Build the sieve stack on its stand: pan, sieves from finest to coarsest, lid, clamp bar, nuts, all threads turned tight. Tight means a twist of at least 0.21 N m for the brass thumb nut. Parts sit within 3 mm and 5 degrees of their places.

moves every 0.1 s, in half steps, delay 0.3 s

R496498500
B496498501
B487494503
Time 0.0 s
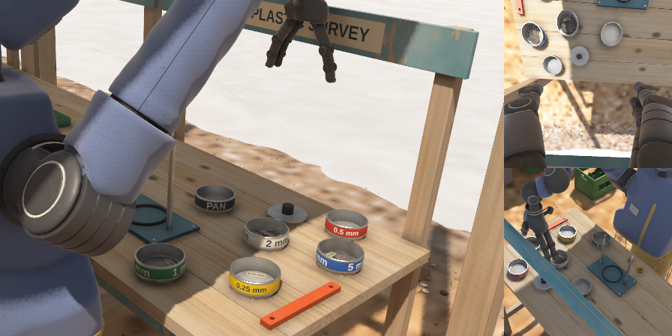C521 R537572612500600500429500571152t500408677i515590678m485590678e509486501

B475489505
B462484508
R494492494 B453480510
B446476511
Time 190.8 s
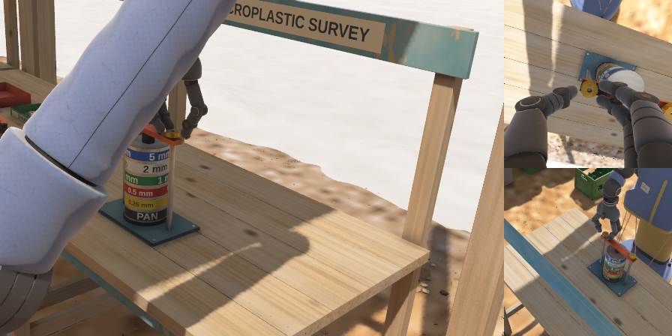C521 R466600560500600500411500545035t500470677i515528678m485527678e496489454

R496498501500394500500e465476495
R496500501502392499500
R496498501502392499500e459478494
R496498501500390500500
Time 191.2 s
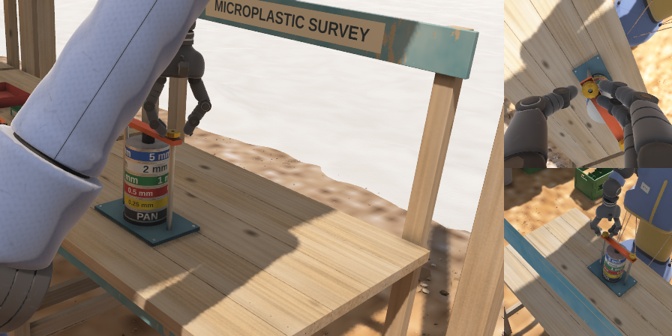C521 R466600560500600500408500462034t500471677i515528678m485527678e487482451

R496498501500392500500e458480495
R496498501500392500500
R496498501500390500500
R496498501501392502500e457482497
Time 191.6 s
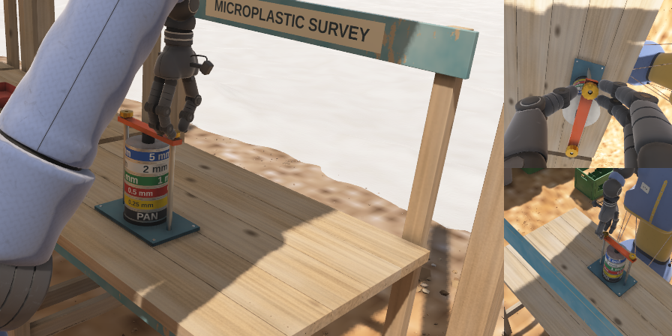C521 R466600561500600500461500408034t500471677i515528678m485527678e477477450

R496498501501392502500
R494498499502392499500
R496498498502390499500
R495500496500390500500e452488504
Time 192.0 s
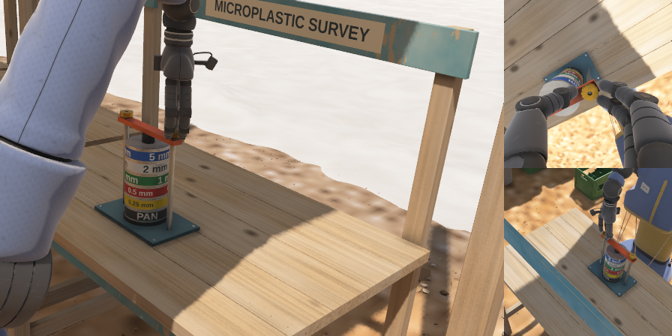C521 R466600561500600500539500408034t500471677i515528678m485527678e466472449

R498500497500388500500
R496502498500390500500e466494506
R497500499500396500500e491500504
R496502498500404500500t500505500i500495500m500495500e512504504
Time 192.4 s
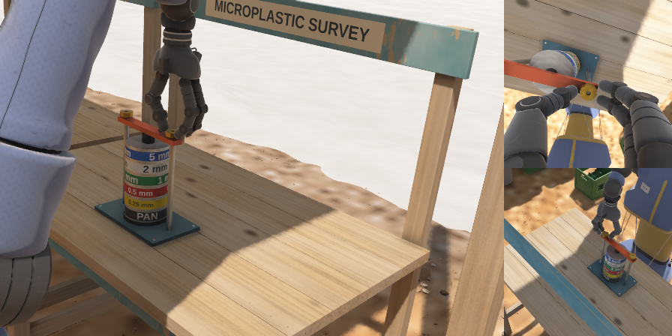C521 R465600560500600500593500464034t500471677i515528678m485527678e454469449

R499502498500416500500e536508503
R499500498500434500500t500505500i500495500m500495500e543510503
R497500499500464500500t500500499i500495500m500495500
Rt500500499i500495500m500495500
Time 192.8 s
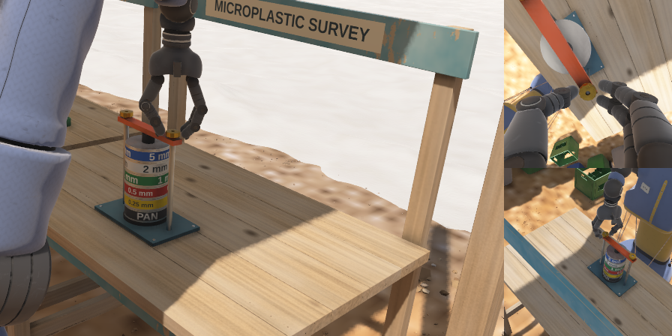C521 R465601560500600500597500526030t500473677i515526678m485526678e452468449

R497498499500500500500i500495500m500495500
Ri500495500m500495500
Ri500499500m500499500
Rt500509498i500494498m500494498
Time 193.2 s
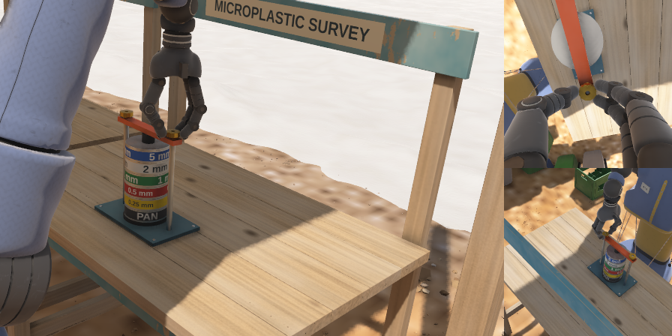C521 R465601560500600500588500547025t500473676i515520678m485520678e457469449

Rt500519493i500487494m500487494
Rt500527489i500480491m500479491
R497498499500510500500e525510505
R496496501500536500500t500526489i500481492e568522505
R497496502500564500500m500479491e597532507
R497496502500590500500
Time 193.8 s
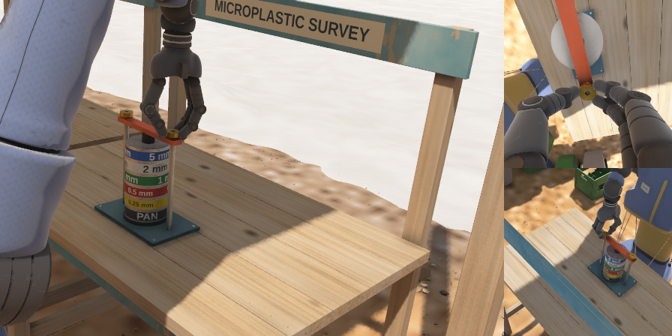C521 R465601560500600500589500546019t500475676i515517677m485517678e458470448

R497496502500606500500
R497496502500612500500
R496496505500610500500
R496496505500610500500
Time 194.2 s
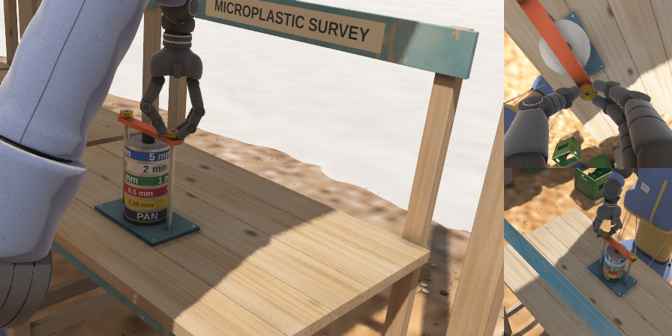C521 R465601560500600500600500497019t500475676i515516677m485518678e475475449

R496496505500608500500e545528513
R498496504500608500500
R498494504500608500500
R499496506500606500500
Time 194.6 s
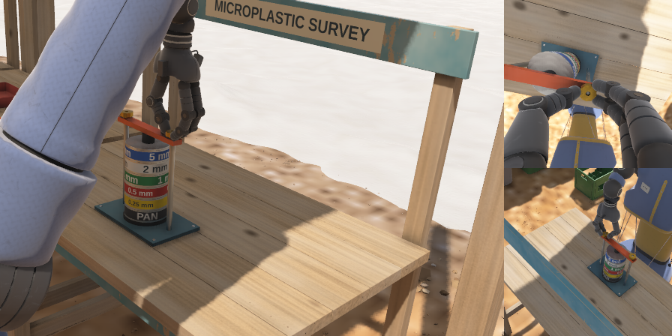C521 R465601560500600500568500427019t500476676i515516677m485519678e485481451

R499494506500606500500e537528511
R498496504500608500500t500523490m500476490
R498494504501608497500
R498496504501602497500e535528513
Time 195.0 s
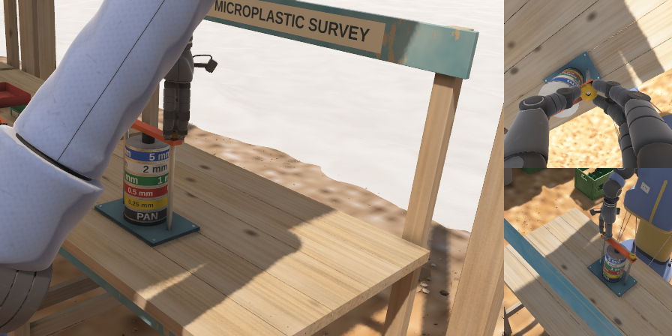C521 R466601560500600500508500400018t500477675i515517677m485520678e492485453

R498496504502596499500
R499494506500592500500e523522506
R499494506500592500500e512514504
R499494506502598499500
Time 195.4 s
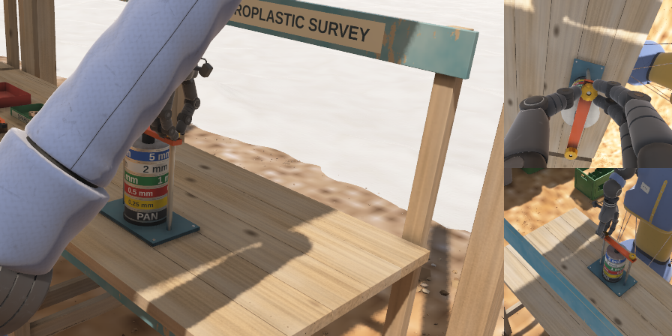C521 R466601560500600500430500428018t500478675i515518678m485520678e500492455

R499494503502602499500e527522508
R501494504500602500500
R499496506500602500500t500521491i500479492m500474489e524526510
R501494504502602499500
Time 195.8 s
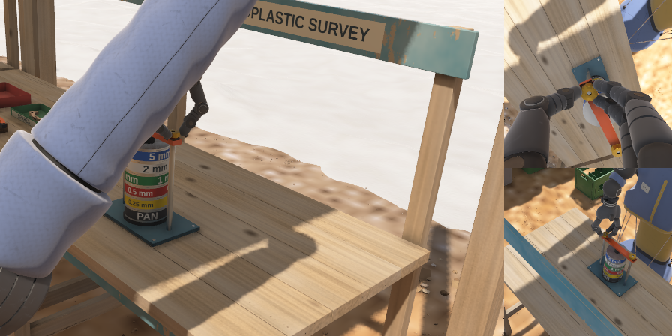C521 R466601560500600500402500479019t500478675i515518678m485520678e503495456

R501494504501602497500
R501496504500594500500e504502502
R501496504500582500500e483478490
R502494503502554499500t500524490m500478491
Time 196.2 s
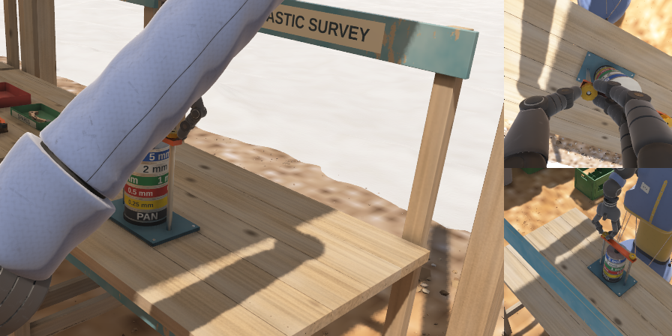C521 R465601559500600500418500557019t500477675i515518678m485520678e509501459

R502494503502524499500
hold
hold
R502496503499526498500e481480493
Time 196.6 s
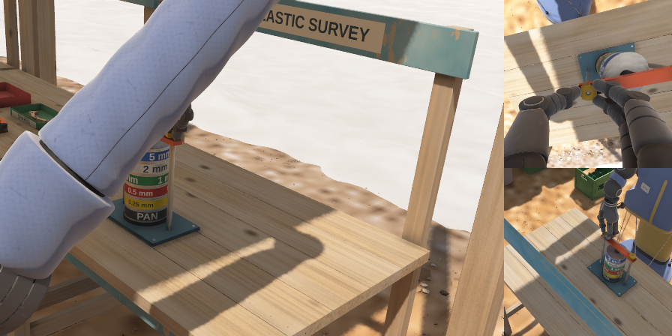C521 R465601559500600500454500589019t500476676i515517678m485519678e507499458

R502496503499552498500e481482493
R501494504501564497500
R502496503502560499500
R502496503502540499500
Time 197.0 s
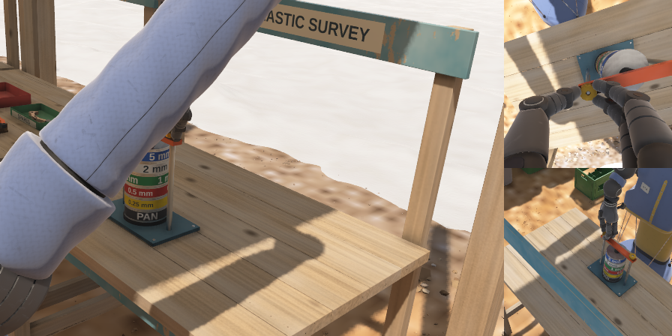C521 R465601560500600499466500594019t500476676i515517678m485519678e504496457

hold
hold
Rt500525489i500483492
Rt500519492i500487494m500484493
